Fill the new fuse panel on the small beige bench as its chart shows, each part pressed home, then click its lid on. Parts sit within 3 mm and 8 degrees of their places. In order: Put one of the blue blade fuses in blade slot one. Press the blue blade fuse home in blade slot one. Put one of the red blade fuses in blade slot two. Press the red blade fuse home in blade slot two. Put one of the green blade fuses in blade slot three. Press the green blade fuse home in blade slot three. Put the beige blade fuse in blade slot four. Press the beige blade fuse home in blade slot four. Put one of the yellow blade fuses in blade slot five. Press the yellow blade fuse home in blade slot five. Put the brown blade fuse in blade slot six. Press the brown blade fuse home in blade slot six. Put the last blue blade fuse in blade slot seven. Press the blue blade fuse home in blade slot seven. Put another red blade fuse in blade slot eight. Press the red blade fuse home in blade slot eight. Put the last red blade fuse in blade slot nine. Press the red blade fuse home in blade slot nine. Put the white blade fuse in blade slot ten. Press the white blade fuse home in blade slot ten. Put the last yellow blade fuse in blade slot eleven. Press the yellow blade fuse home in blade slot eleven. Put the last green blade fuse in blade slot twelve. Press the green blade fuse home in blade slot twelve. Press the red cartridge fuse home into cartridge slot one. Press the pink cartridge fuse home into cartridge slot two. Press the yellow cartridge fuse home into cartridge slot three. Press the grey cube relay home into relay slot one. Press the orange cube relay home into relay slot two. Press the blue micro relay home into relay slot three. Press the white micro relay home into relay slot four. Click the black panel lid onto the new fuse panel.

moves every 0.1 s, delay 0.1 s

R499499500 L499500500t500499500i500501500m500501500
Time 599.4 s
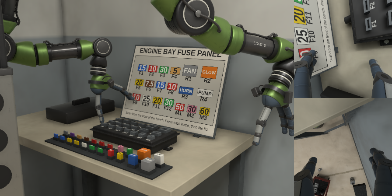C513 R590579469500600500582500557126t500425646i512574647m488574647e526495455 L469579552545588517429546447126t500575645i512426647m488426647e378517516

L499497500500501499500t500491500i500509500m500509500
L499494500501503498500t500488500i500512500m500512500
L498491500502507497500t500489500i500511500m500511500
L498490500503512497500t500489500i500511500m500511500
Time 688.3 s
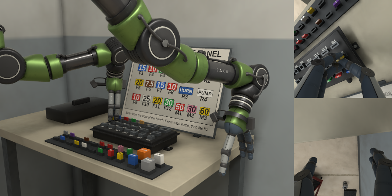C513 R560594457500600500565500576126t500425646i512574647m488574647e502510427 L469580523496597478481521596000t500500641i512491647m488501643e397528481

L499492499
L497485497
L489480491
L479482483t500486492i500521489m500510494
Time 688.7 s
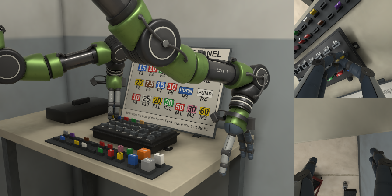C513 R561594457500600500565500576126t500425646i512574647m488574647e502510427 L468576522496597478481521596000t500499641i512491648m488501643e396528480

L467487473499500501500t500492496i500516492m500506497
L458494465498500501500t500494497i500514493m500504498
L453498460496500502500t500491496i500517492m500507497
L451500459495500502500t500488494i500519491m500510496
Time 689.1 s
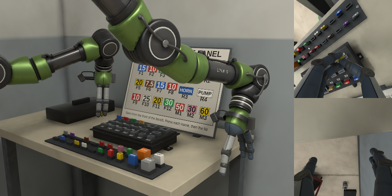C513 R561594457500600500565500576126t500425646i512574647m488574647e502510427 L458573514495597477481522596000t500500641i512491648m488500644e389531476

L451502460495500502500t500485492i500521490m500512494
L454506462495500502500t500483489i500524487m500514492
L462516469495500502500t500481488i500526486m500515491
L473527478495500502500
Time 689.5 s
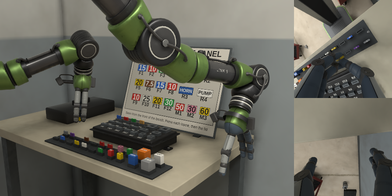C513 R560594457500600500565500576126t500425646i512574647m488574647e502510427 L441575499493596471480527594000t500499641i512491648m488501644e370535467

L484532487495500502500t500486492i500522489m500511494
L492532494495500501500t500492496i500517492m500507497
L497524498t500495498i500514493m500504498
L499516500
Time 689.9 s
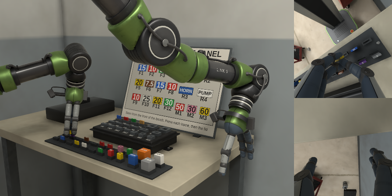C513 R560594457500600500565500576126t500425646i512574647m488574647e502510427 L438585496491594466480532593000t500500641i512490648m488500644e366535466

L499508500i500514494
hold
hold
hold
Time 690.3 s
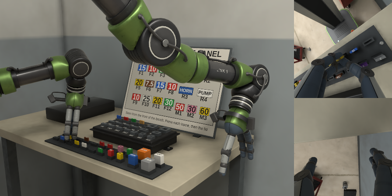C513 R560594457500600500565500576126t500425646i512574647m488574647e502510427 L438587496492594466480532593000t500500642i512490648m488500644e366535466

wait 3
L499500500501500501500
L500501500
L500502500
L499503500
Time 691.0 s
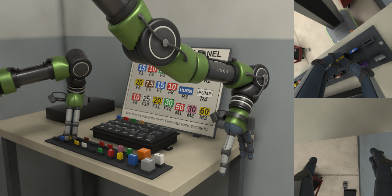C513 R560594457500600500565500576126t500425646i512574647m488574647e502510427 L438588496491594466480531593000t500500642i512490648m488500644e367535466

L499503500
L499503500
L499503500
hold
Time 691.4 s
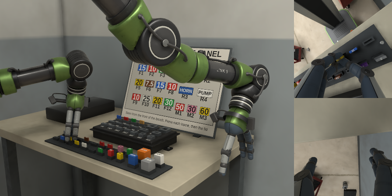C513 R560594457500600500565500576126t500425646i512574647m488574647e502510427 L438589496491594466480531593000t500500642i512490648m488500644e367535466

hold
Lt500491495i500517492m500507496
Lt500489494i500519491m500509496
L499501499t500486492i500521489m500511494
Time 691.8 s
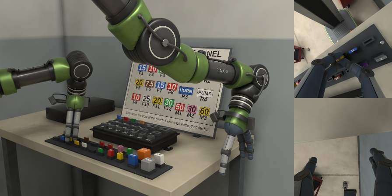C513 R560594457500600500565500576126t500425646i512574647m488574647e502510427 L438589496491594466480531593000t500500641i512490648m488500644e367535466

Lt500485490i500523488m500513493
Lt500483488i500525486m500515491
Lt500482488i500526486m500516491
hold
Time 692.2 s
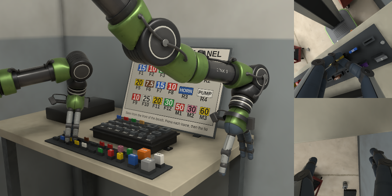C513 R560594457500600500565500576126t500425646i512574647m488574647e502510427 L438589496491594466480531593000t500499641i512491648m488501643e367535466

Lt500491495i500514494m500508496
Lt500500501i500500501m500499500
Lt500502500i500498500m500498500
Lt500503500i500497499m500497500
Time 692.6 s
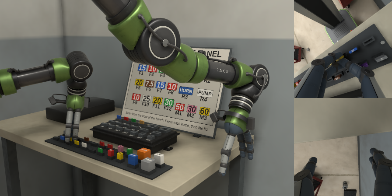C513 R560594457500600500565500576126t500425646i512574647m488574647e502510427 L438589496491594466480531593000t500499641i512489649m488499644e367535466

L499501500t500504500i500497499m500497500
Lt500508502i500496499m500492501
Lt500510504i500498498m500491502
Lt500512505m500489503
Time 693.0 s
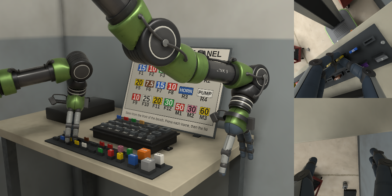C513 R561594457500600500565500576126t500425646i512574647m488574647e502510427 L438589496491594466480531593000t500501640i512485648m488497643e367535466

Lt500513505i500501499m500490503
Lt500514505i500501500
L498499500t500515506i500502500
L498492500t500505502
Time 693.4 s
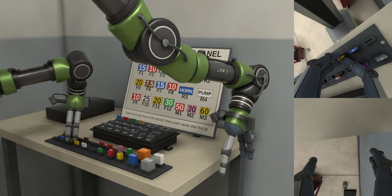C513 R560594457500600500565500576126t500425646i512574647m488574647e502510427 L438589496491594466480531593009t500512644i512485647m488487646e367535466

L497487498501503500500
L496484494502508499500
L495486493503512497500t500499500
L496491494503515496500t500498500
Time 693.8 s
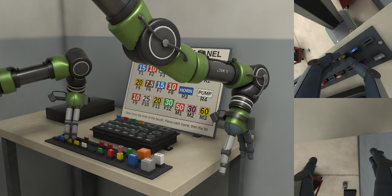C513 R561594457500600500565500576126t500425646i512574647m488574647e502510427 L438586495490594468483530594013t500516646i512487647m488487646e366535465

L498496497503517495500
L499499498503519495500
L499499499504520495500
L499499499504520495500
